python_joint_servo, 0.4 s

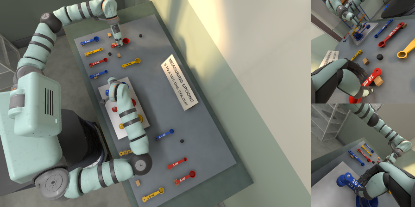R joints 111 40 -64 105 -107 71 164, 482 100 66, -2 3 -100, 6 100 3, 9, tips 12 27 104, 17 48 106, 3 49 105. L joints 80 82 -43 73 -90 106 72, 605 367 33, 0 0 -100, -5 100 0, 25, tips 13 -20 105, 18 -58 105, 3 -58 105. Torso joints 51. Base. Camera 478 -265 898, 19 24 -95, 90 -42 8
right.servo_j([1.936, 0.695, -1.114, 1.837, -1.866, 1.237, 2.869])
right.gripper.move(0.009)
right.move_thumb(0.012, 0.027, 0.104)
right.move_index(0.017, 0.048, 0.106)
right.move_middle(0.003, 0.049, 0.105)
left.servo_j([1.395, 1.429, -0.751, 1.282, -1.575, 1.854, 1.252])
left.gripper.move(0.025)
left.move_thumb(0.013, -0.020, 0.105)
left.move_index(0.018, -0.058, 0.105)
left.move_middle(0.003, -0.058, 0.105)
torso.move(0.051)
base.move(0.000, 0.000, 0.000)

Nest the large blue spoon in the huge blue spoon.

right.servo_j([1.911, 0.690, -1.128, 1.843, -1.888, 1.216, 2.874])
right.gripper.move(0.000)
right.move_thumb(0.015, 0.041, 0.100)
right.move_index(0.017, 0.037, 0.103)
right.move_middle(0.003, 0.046, 0.104)
left.servo_j([1.391, 1.427, -0.751, 1.282, -1.574, 1.851, 1.252])
left.gripper.move(0.026)
left.move_thumb(0.012, -0.021, 0.105)
